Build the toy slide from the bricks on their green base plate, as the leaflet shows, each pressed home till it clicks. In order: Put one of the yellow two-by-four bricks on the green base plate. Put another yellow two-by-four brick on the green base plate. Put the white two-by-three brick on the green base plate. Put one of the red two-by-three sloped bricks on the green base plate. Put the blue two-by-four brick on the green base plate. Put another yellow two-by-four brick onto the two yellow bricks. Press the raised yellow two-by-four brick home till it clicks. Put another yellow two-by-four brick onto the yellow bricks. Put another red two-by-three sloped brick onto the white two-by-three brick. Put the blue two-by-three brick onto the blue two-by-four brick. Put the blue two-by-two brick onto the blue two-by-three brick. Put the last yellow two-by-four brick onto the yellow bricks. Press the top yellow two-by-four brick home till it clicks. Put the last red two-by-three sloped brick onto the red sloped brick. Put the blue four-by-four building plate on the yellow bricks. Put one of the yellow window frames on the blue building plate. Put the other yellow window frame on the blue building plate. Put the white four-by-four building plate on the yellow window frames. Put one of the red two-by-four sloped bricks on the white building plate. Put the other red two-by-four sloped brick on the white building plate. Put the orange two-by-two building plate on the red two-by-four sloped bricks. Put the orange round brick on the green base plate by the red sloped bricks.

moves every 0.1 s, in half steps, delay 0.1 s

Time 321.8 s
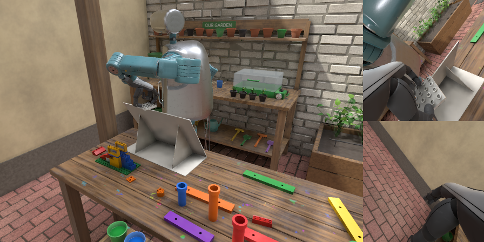C523 R488610741499600500405499530096t515488623i521606624m504606625e551590684 L459587494500600500422500437030t516483608i516422608m506455563e504543463

hold
hold
hold
hold
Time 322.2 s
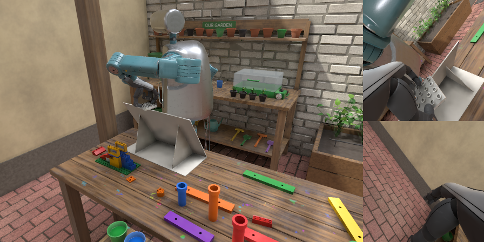C523 R488610741499600500405499530096t515488623i521606624m504606625e551590684 L459587494500600500422500437030t516483608i516422608m506455563e504543463

L478514502500496500500
L454532504500492500500
L434546504500488500500
L425554504500486500500
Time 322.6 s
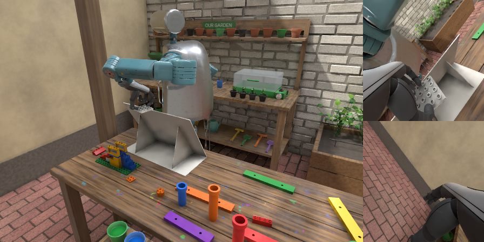C523 R488610741499600500405499530096t515488623i521606624m504606625e551589684 L453591495500600501425500434030t516483608i516422608m506455563e500544462

L421562506500484500500
L421566506499484502500
L422568504499484502500
L425570504499484502500
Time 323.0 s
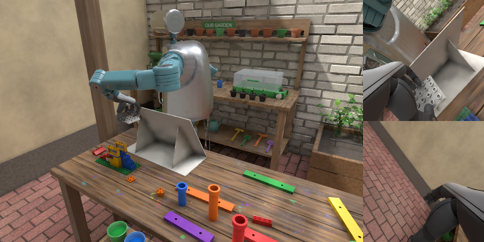C523 R488610741499600500405499530096t515488623i521606624m504606625e551589684 L437604496500600501433501426030t516483608i516422608m506455563e485548460

L431576505499484502500
L438578504499484502500
L452574503499486502500
L469568503499488502500
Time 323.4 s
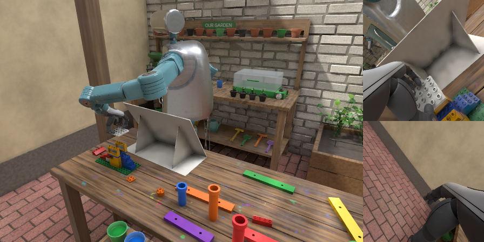C523 R488610741499600500405499530096t515488623i521606624m504606625e551589684 L423620496500600500442501419030t516483608i516422608m506455563e472555461

L484556500
L496542500500496500500
L500524500500498500500
L500512500
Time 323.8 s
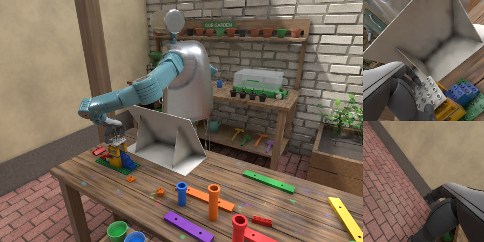C523 R488610741499600500405499530096t515488623i521606624m504606625e551589684 L420631497501600500446501416030t516483608i516422608m506455563e467560463

hold
hold
hold
L497502501498504499500
L496504500497506501500
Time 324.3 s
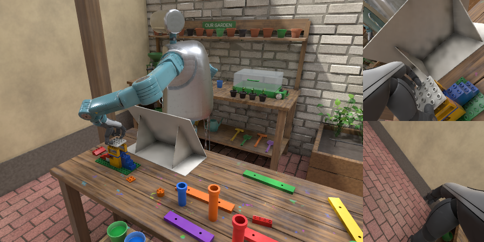C523 R488610741499600500405499530096t515488623i521606624m504606625e551590684 L420632497500600500445500416030t516483608i516422608m506455563e467560463

L497506501
L500508500500502500500
L500510500
L500510500
